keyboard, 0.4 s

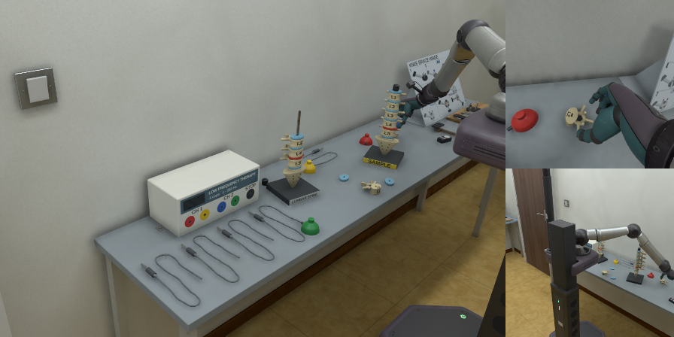R 634 743 1902, -39 92 -6, -15 1 99, 40, tips 15 9 125, 15 84 125, 6 44 74, -10 40 66, -21 39 59. Base. Camera 817, 2 46 89, 100 -4 0

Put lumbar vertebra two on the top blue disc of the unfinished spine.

> a1 f7 w1
